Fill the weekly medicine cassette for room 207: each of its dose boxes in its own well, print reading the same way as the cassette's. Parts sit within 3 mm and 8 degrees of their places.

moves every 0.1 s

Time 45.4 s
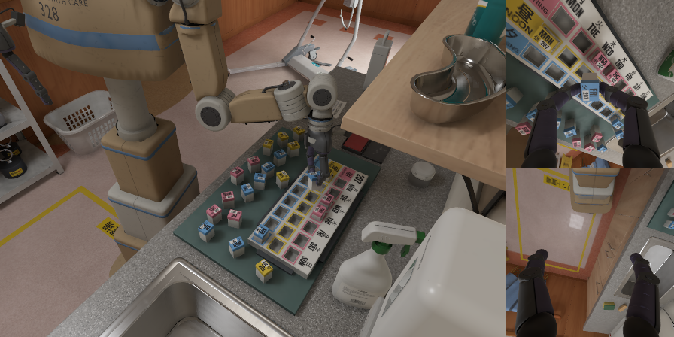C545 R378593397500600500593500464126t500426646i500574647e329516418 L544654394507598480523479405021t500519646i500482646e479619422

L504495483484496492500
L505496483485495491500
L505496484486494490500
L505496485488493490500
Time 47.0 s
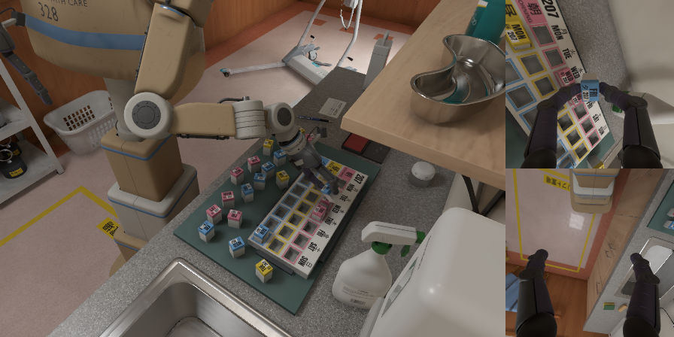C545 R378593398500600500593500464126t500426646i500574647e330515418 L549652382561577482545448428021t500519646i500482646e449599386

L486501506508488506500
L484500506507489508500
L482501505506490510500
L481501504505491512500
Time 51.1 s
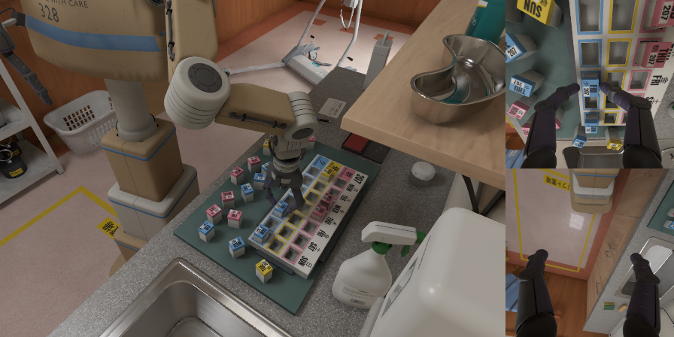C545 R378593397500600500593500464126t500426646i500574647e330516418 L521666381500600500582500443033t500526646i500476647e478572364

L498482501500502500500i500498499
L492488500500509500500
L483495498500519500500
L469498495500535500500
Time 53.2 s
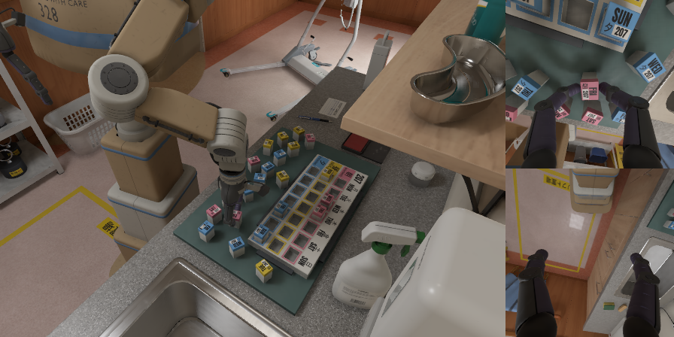C545 R378593397500600500593500464126t500426646i500574647e330516418 L490671375500600500472500404025t500521646i500479646e444574369

L500499502t500496500
L503492501499497500500t500499500i500502500
L510483500499493500500t500496499i500507498
L524470498500482500500t500493497i500512496
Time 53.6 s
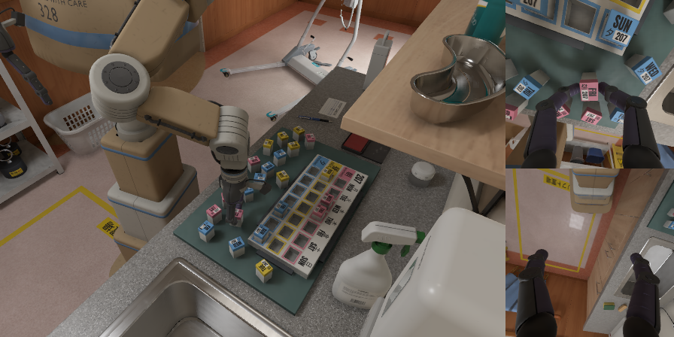C545 R378593398500600500593500464126t500426646i500574647e330516418 L492668375500600499477500403023t500520646i500480647e446572368

L540460496500471500500t500492497i500512496
L552467495500462500500t500491497i500513496
L559480494500457501500
L563490493500454500500
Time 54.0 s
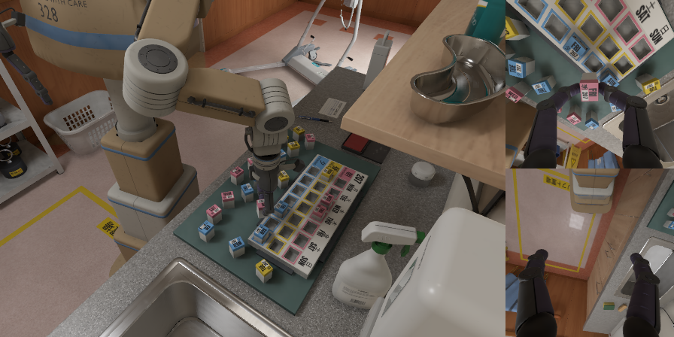C545 R378593397500600500593500464126t500426646i500574647e330516418 L512656372500600500527500404021t500519646i500481646e467563361

L562496494500455500500e562489502
L555507495500460499500e558496508
L546514496500466499500
L528516497499478499500
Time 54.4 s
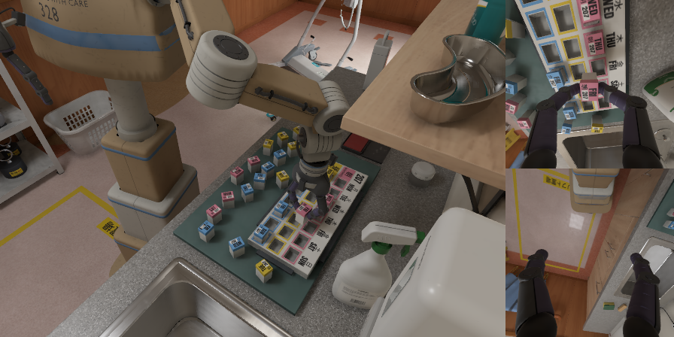C545 R378593398500600500593500464126t500426646i500574647e329516418 L535659369500600501575501434021t500519646i500481646e490561364

L514513499499488499500
hold
L500501501
hold
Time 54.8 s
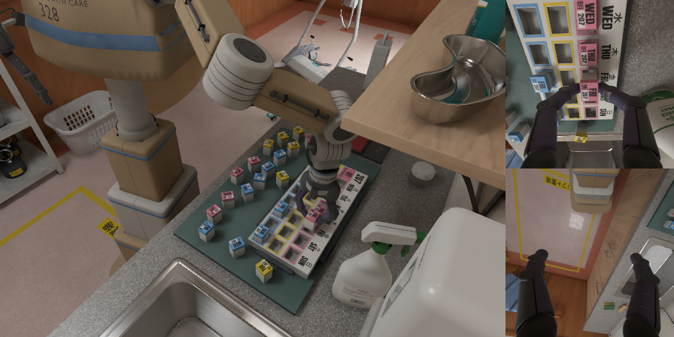C545 R378593397500600500593500464126t500426646i500574647e329516418 L539663368500600500582500443021t500519646i500481646e495563366

hold
L499502502
L499507502
L498508502
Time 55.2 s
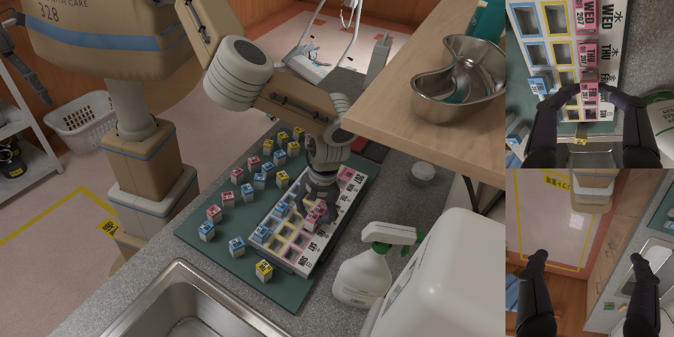C545 R378593398500600500593500464126t500426646i500574647e329516418 L539665368500600500582500442021t500519646i500481646e495564366

L499507502
L499510501
L499512501
L499508502
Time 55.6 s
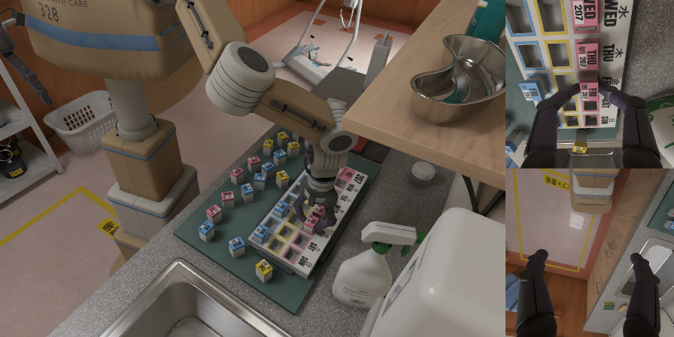C545 R378593397500600500593500464126t500426646i500574647e329516418 L539670368500600500582500442021t500519646i500481646e496568367

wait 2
Lt500494498i500510497
L499498502t500498499i500503499
L498498502t500501500i500499500
L498497502t500503500i500497500
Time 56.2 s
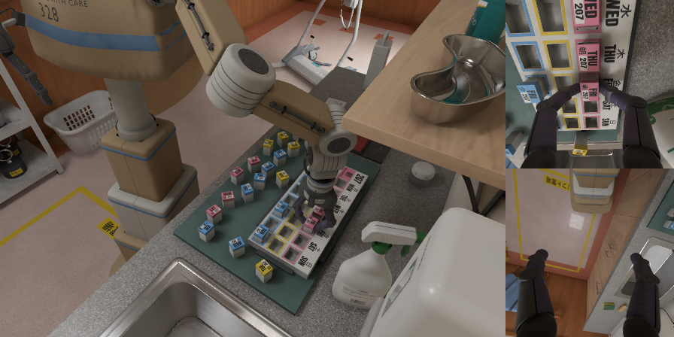C545 R378593397500600500593500464126t500426646i500574647e329516418 L539670368500600500582500442022t500520646i500481646e496568367

L498491502t500505500i500495500
L499483502t500508500i500492500
L498477503500501500500
L497475506500504500500i500496500
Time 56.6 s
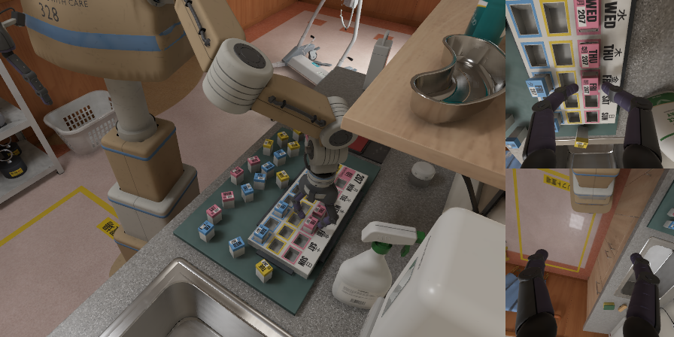C545 R378593397500600500593500464126t500426646i500574647e329516418 L539665369500600500581500442037t500528646i500474646e494564366

L493483514500513500500t500501500
L488492524500524500500
L483498536500535500500
L480498541500542501500e492510500
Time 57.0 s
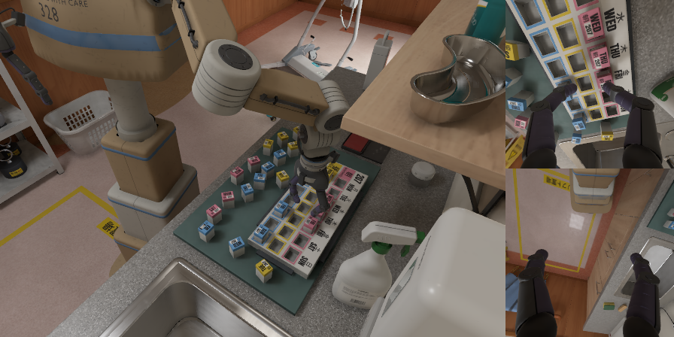C545 R378593397500600500593500464126t500426646i500574647e329516418 L534661377501600499559499419039t500529646i500472646e489566365

L479498545500545501500e500501500
L478499547500547501500e504501501
L478499546501547500500e507502503
L478499547501548500500e513500504
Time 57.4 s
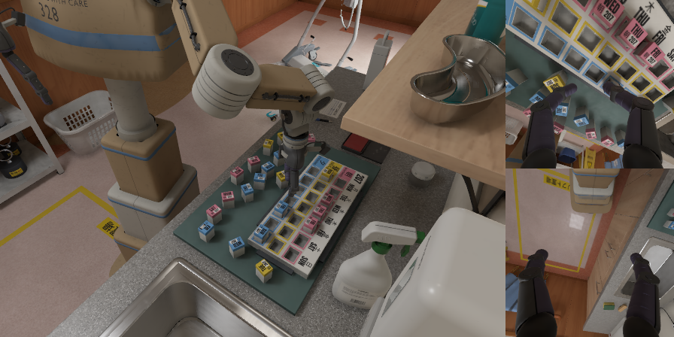C545 R378593398500600500593500464126t500426646i500574647e330516418 L526661396500600499498499400040t500529646i500472646e490567365

L477498546500548500500e518503507
L477499546500548501500e524506511
L480502541501543501500e525506513
L483505536501537501500e523509514
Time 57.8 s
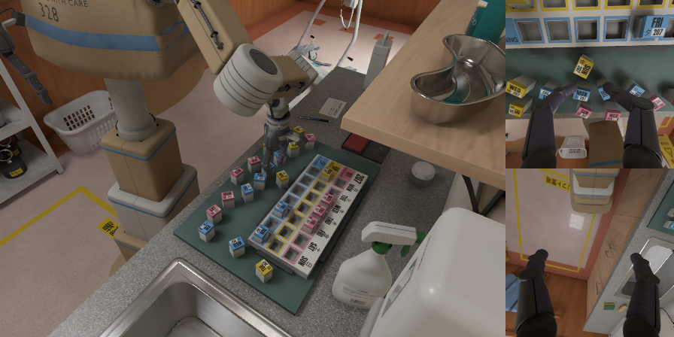C545 R378593398500600500593500464126t500426646i500574647e330516418 L517661414500600500438500421040t500529646i500472646e500569370

L488506524500525500500e512512511
L494506513500513500500
L497504506500506501500
hold
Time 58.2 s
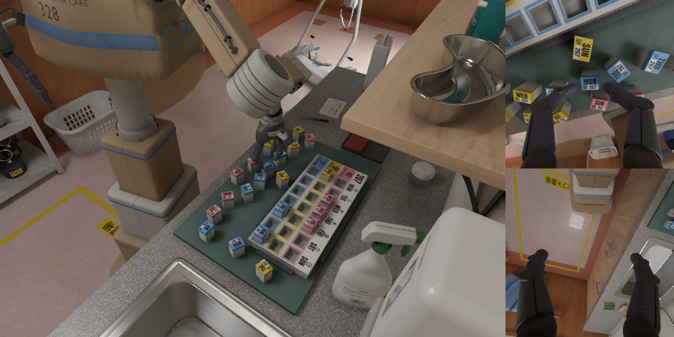C545 R378593397500600500593500464126t500426646i500574647e329516418 L514664420500600500421500439040t500529646i500472646e504573374

L499499501500500500500
hold
hold
L500508502t500495500i500505500
